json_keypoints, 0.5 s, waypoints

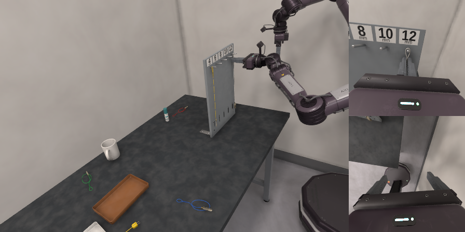R 466 -231 337, 0 0 -100, 0 -100 0, 110. L 685 -54 368, 97 -25 0, -25 -97 0, 3. Base. Camera 458 1138 736, 42 -76 -49, -90 -40 -16
{"right": {"points": [466.7, -231.2, 457.0, 466.4, -166.1, 337.1, 466.4, -296.1, 337.0]}, "left": {"points": [569.2, -24.1, 367.7, 682.5, -65.2, 367.8, 688.2, -43.2, 367.7]}, "base": [0.0, 0.0, 0.000]}

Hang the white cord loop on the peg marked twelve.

{"right": {"points": [466.5, -230.9, 457.1, 466.4, -165.9, 337.1, 466.4, -295.9, 337.1]}, "left": {"points": [568.7, -24.2, 367.8, 679.4, -75.5, 368.0, 690.4, -33.1, 367.8]}}
